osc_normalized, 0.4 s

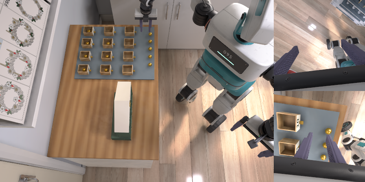R 188 -523 931, 1 -1 -100, -74 68 -2, 40. L 376 315 1184, 0 0 -100, 0 -100 0, 128. Base. Camera 801 175 2126, -23 -31 -92, -76 65 -3

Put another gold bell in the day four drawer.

[-0.146, 0.070, -0.087, 0.000, 0.000, 0.000, 0.37, 0.000, 0.000, 0.000, 0.000, 0.000, 0.000, -1.00, 0.000, 0.000, 0.000]
